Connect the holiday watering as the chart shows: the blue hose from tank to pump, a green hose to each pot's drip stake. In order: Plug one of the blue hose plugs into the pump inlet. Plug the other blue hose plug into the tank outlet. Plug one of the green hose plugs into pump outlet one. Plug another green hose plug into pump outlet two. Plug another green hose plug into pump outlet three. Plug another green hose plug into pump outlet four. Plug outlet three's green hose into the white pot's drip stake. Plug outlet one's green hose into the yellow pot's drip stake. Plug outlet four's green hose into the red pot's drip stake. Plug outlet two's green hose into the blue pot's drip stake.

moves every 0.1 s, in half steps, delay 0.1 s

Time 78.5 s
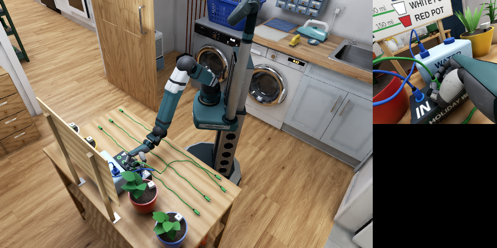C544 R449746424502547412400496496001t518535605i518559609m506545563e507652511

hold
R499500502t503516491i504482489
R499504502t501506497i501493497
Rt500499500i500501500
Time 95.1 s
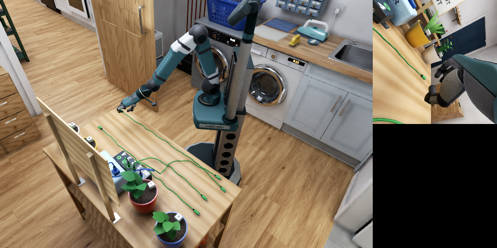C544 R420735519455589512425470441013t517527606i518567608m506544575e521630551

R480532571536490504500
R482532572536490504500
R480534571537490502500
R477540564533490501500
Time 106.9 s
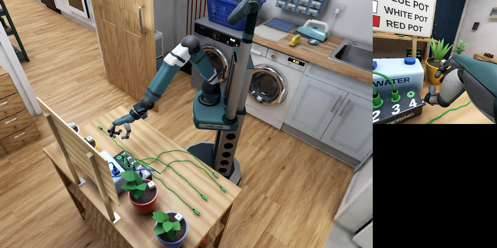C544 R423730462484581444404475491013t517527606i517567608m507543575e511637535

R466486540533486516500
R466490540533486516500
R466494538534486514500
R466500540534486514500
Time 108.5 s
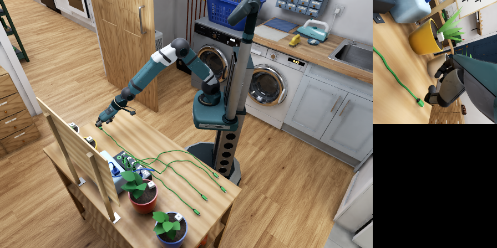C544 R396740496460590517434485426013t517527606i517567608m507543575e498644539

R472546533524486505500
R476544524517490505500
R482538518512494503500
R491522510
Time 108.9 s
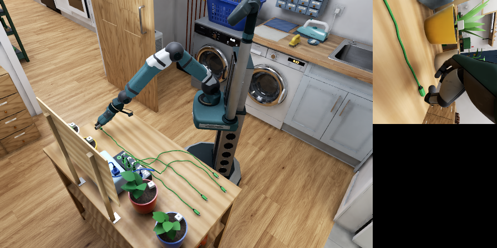C544 R389750504452583530445498416014t517527606i517567608m507543575e491649538

hold
R502500501500500500500
hold
R499502502
R495512505
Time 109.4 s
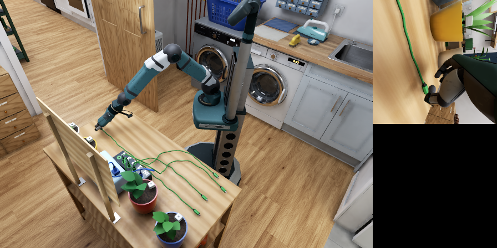C544 R387753505452582531446500416013t517527606i517567608m507543575e489651538

R489522509500502500500
R486528513500504500500
R485526515
R488524513500502500500
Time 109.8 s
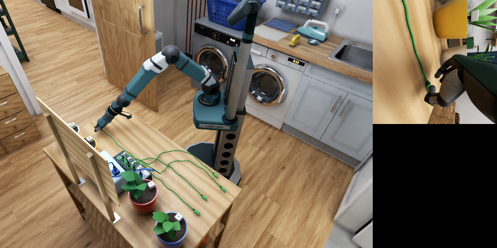C544 R386756506452582531445500416013t517527606i517567608m507543575e487653538

R489518509500502500500t501505500i501495500
R492514506
R495508505i500495500
Rt500502500i500495500
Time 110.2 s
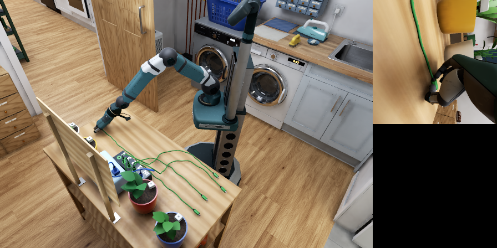C544 R383760509453582532444500417010t517529607i518565608m507543575e484656538

R499504502i501495500
R500504500500500500500t500502500i501495500
Rt500499499i500499499
R502500501t500503498i500497498m500500498
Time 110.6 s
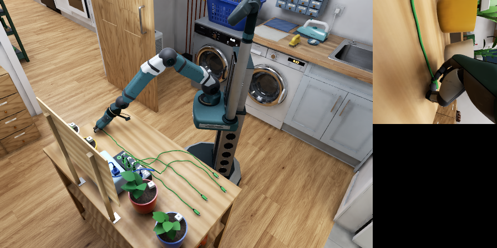C544 R383761509452582532444500417004t518532607i519559608m507543575e483657538

R504478499496504499500t501506496i501494496m500500497
R505446497490508499500t501506497i501494497m500500497
R505420495482514499500t500502499i500497499m500500497
R505410495476520497500t500501499i501498499m500500497
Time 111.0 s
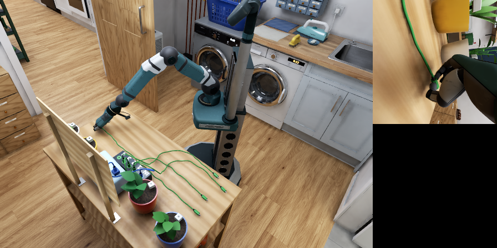C544 R383758509454583531442498418003t518533606i518558607m507544572e486654539

R503414497471522498500m500500497
R502420499471524498500m500500497
R503424497470522497500i500497499m500500497
R505426495470522497500t500502500i500496499m500500497
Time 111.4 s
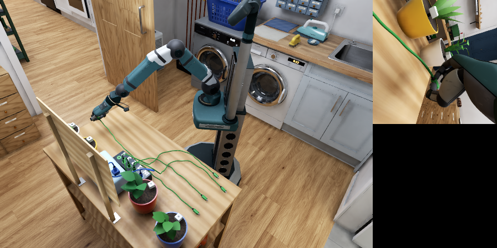C544 R385738507459589521429483431003t518533605i519559607m507544568e494645542

R509432492470522497500
R512438489470520497500t500502499m500501498
R516446480468518497500
R522454473468518495500
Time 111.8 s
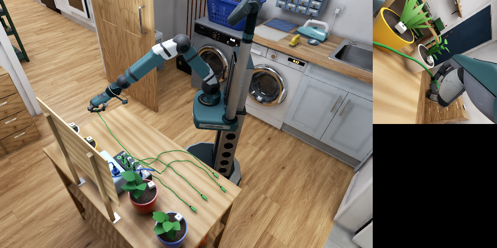C544 R386725505463592508420472447003t518533606i518558608m507544566e501640544

R528464468466516494500
R532470461466514496500
R538478455464512496500
R542488448464510494500
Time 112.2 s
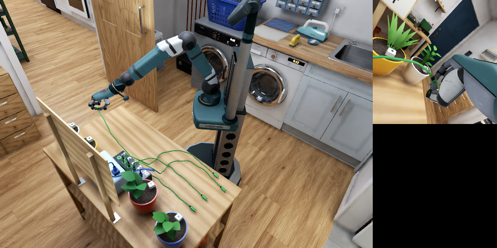C544 R392715498465593487413463467003t518533606i518559608m507545564e508636545

R546494442465508492500
R549500439465508492500
R549506437463506491500
R549512439463506491500
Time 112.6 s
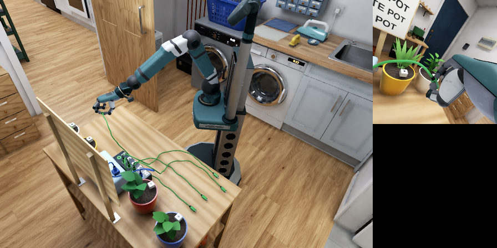C544 R402713485468588466409461484003t518533606i518559608m507545564e512634544

R547518439463506490500
R548522441464504488500
R546530442464504488500
R543534446464504488500
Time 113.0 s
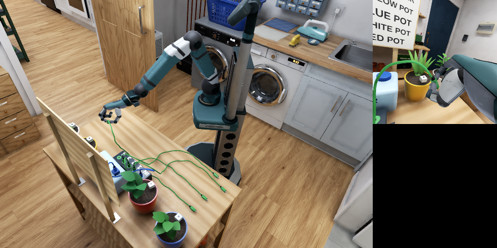C544 R412716472473578444406466498003t518533606i518559608m507545564e514634540

R543542446465504486500
R542548448466502486500
R538552446466502486500
R533558443467502484500
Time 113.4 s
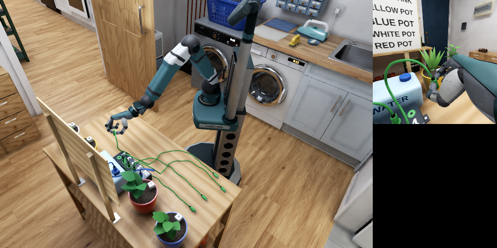C544 R420723462477566428404475508003t518533606i518559608m507545564e511637534

R520560443473500486500
R509558446482498491500
R502548457489498495500
R496534470492498498500
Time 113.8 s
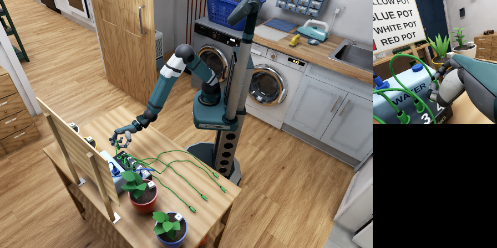C544 R426736448483551415402488512003t518533606i518559608m507545564e504646524

R496518484
R499506496
hold
hold
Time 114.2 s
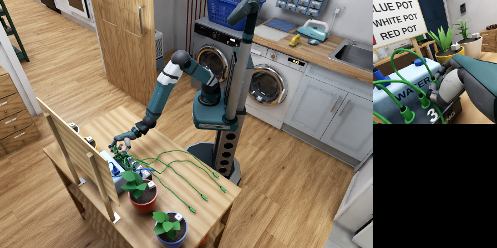C544 R425741444484548414401489512003t518533606i518559608m507545564e500650520

R499508502502500499500
R501514502503500497500
R501514502
R499512502t500503498i501495498m500500499
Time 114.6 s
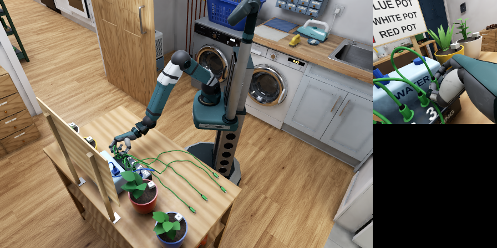C544 R425742444485549414401490512003t518533606i518559608m507545564e500650520

R500510500
R500508500
Rt500504498i501494498
Rt499505498i501493497
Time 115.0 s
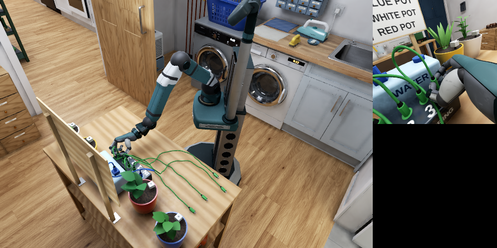C544 R425744444485549414401490512003t519533606i519558608m507545564e499651520

Rt499506498m500500499
Rt499507497i501492496
Rt500508496i502491496
Rt500511494i502488494
